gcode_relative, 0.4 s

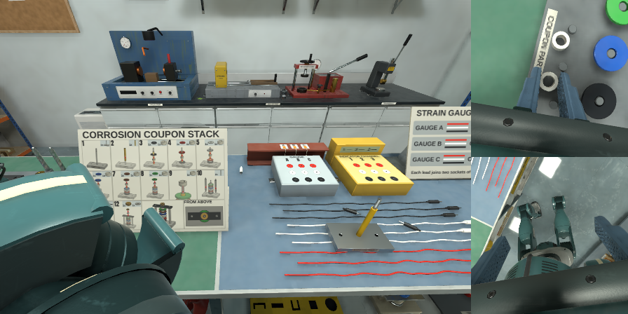R 335 -110 449, 0 0 -100, 0 -100 0, 110. L -157 857 40, -38 33 -86, 67 74 -1, 23. Base. Head 44 34. Camera 93 62 501, 60 57 -56, 69 -72 0

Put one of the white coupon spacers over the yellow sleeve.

T2 G91 G1 X16.7 Y-1.1 Z74.7 A0.1 B-0.1 C-2.1 S14.3
